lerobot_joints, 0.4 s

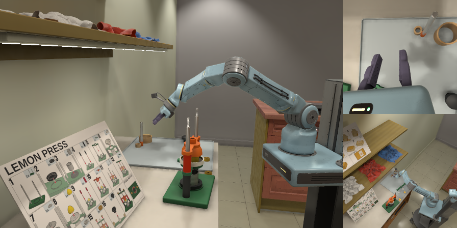R joints -20 58 -62 93 91 58 78, 729 -147 166, 70 1 -72, 0 -100 -1, 36. Torso joints 596. Base. Camera 733 1178 495, -6 -97 -22, -100 6 1
{"j1.pos": -19.7, "j2.pos": 58.5, "j3.pos": -61.7, "j4.pos": 93.1, "j5.pos": 91.3, "j6.pos": 58.5, "j7.pos": 78.1, "grip.pos": 50, "t1.pos": 596.1, "forward.pos": 0.0, "left.pos": 0.0, "turn_left.pos": 0.0}

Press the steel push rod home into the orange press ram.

{"j1.pos": -10.3, "j2.pos": 65.2, "j3.pos": -59.6, "j4.pos": 84.7, "j5.pos": 94.1, "j6.pos": 61.6, "j7.pos": 75.3, "grip.pos": 50, "t1.pos": 596.0, "forward.pos": 0.0, "left.pos": 0.0, "turn_left.pos": 0.0}
